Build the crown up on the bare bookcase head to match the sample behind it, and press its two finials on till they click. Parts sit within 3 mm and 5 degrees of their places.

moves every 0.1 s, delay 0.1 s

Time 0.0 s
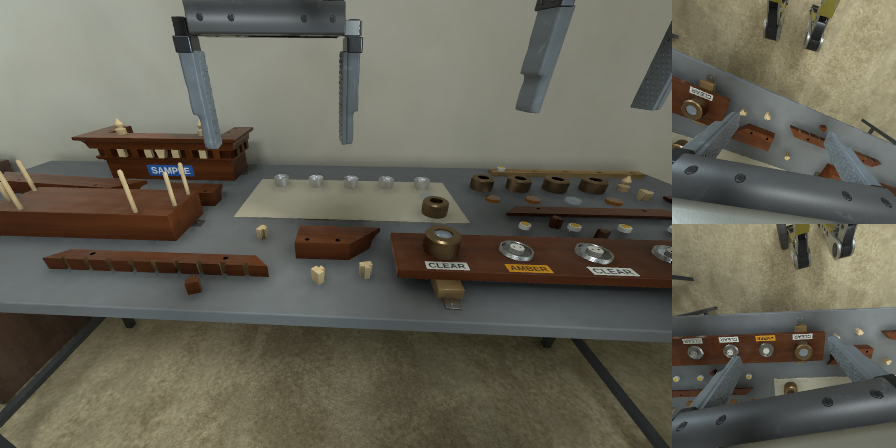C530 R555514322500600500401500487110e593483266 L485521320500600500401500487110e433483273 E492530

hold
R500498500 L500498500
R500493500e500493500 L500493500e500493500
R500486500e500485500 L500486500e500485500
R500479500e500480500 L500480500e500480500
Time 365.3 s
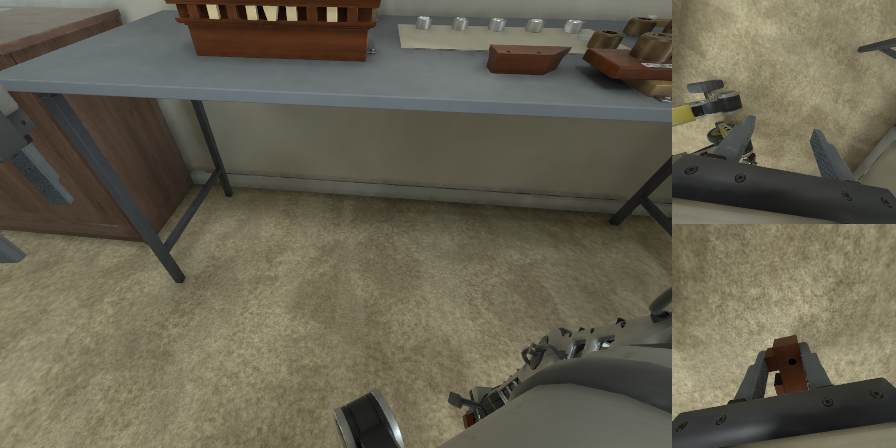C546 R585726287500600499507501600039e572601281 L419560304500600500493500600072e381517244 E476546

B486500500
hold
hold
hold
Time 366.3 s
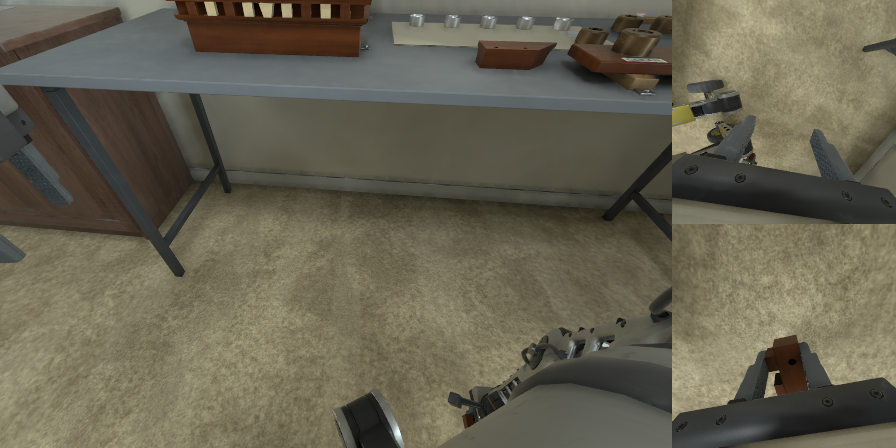C546 R585726286500600499507501600039e573600281 L419560304500600500493500600072e381517244 E476546

R500483500e500483500 L500484500e500483500
R500479500e503478502 L500480500e500480500
R500475500e509473506 L500476500e500478500
R500473500e513471507 L500473500e501477500
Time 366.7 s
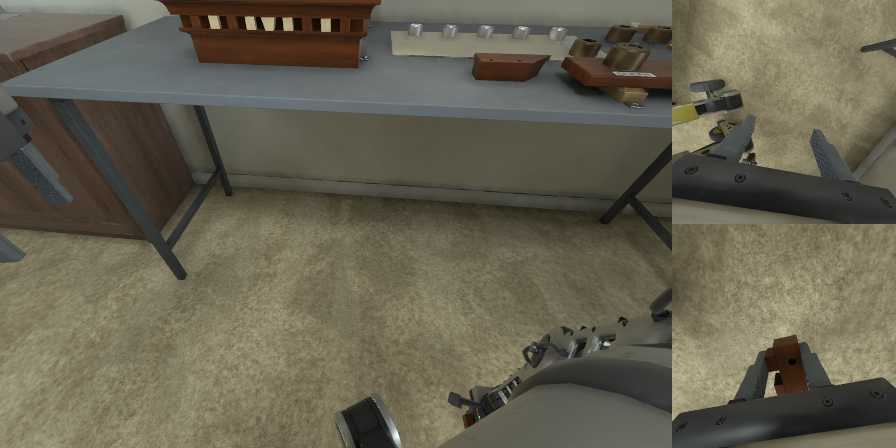C546 R585726286500600499507501600039e575598282 L419559304500600500493500600072e381516244 E476546

R500476500e507475503 L500476500e500478500
R500480499e500480500 L500480500e500480500
R500480499e500480500 L500480500e500480500
R499481500e498481500 L500481500e500480500
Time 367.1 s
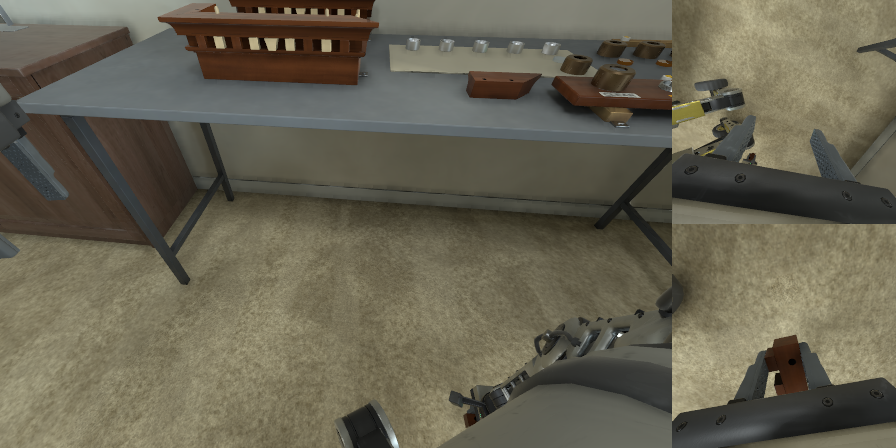C546 R585725286500600499507501600039e576597283 L419558304500600500493500600072e381515244 E476546

R500480500e499480500 L500480500e500480500
R500479500e501479500 L500480500e500480500
R501480500e499480499 L500480500e500480500
R500480500e499480500 L500480500e500480500
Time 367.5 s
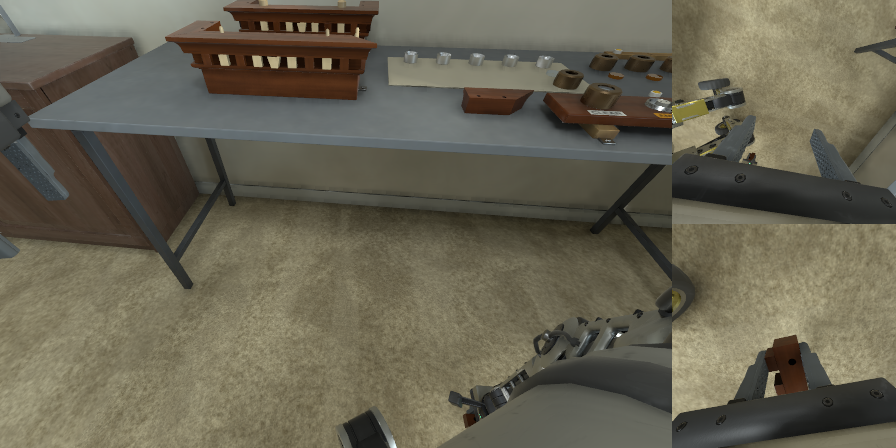C546 R585725287500600499507501600039e576597283 L419558304500600500493500600072e381516244 E476546

R500479500e501479501 L500480500e500480500
R501479501e502478501 L500479500e500479500
R500481500e499481499 L500481500e500480500
R500481499e497482499 L500482500e500481500
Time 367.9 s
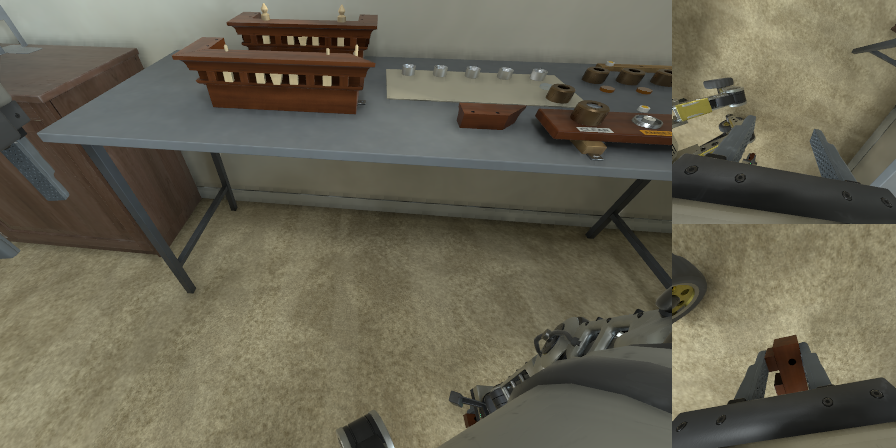C546 R585724287500600499507501600039e576597283 L419558304500600500493500600072e381515244 E476546

R499480499e499480499 L500481500e500480500
R500480501e500480500 L500479500e500479500
R501480500e501479501 L500479500e500480500
R500480500e500480500 L500481500e500481500
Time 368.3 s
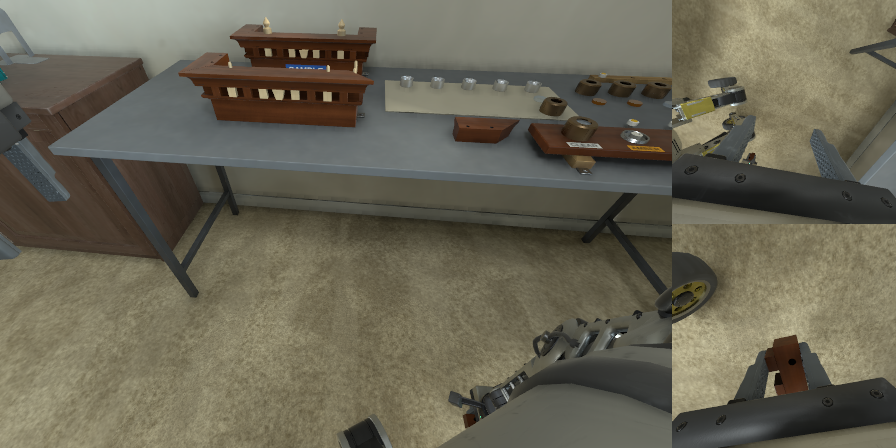C546 R585725286500600499507501600039e576597283 L419558304500600500493500600072e381515244 E476546

R500481500e497481499 L500481500e500481500
R500484500e492485496 L500483500e500481500
R499488501e488490492 L500488500e499484500
R499493499e492495494 L500494500e499491500
